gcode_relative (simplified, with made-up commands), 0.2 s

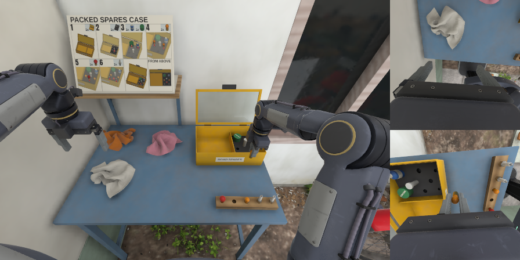R 534 -253 146, 0 1 -100, -100 -1 0, 18. L 411 345 313, 0 0 -100, 1 -100 0, 110. Base. Head 0 41. Camera 57 0 697, 75 0 -66, 0 -100 0

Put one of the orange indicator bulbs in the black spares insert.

T1 G91 G1 X28.2 Y-14.2 Z2.9 A0.0 B0.0 C0.0 S14.0
